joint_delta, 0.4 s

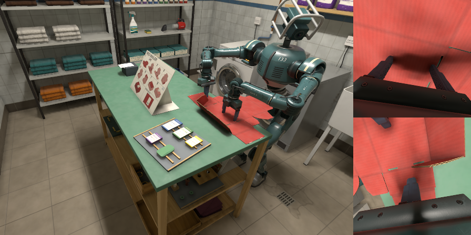R joints 83 39 -81 93 91 -87 -35, 495 -150 62, 0 17 -99, 100 -4 -1, 0. L joints 74 21 -78 91 75 -97 -113, 466 50 15, 0 0 -100, 1 100 0, 90. Torso joints 333. Base. Camera 1299 750 697, -44 -69 -57, -85 52 4

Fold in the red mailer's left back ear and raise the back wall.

R475629474721442477588500 L490500494493493511498501 B500500500
